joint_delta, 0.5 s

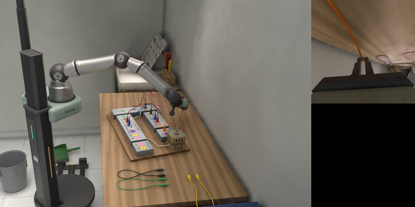R joints 46 71 -31 58 90 65 61, 547 -575 918, 75 7 -66, -20 97 -12, 10. Torso joints 579. Base. Camera -995 -1537 1805, 71 55 -43, 63 -78 5

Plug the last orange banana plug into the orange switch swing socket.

R478384464639472481119490 B500500500
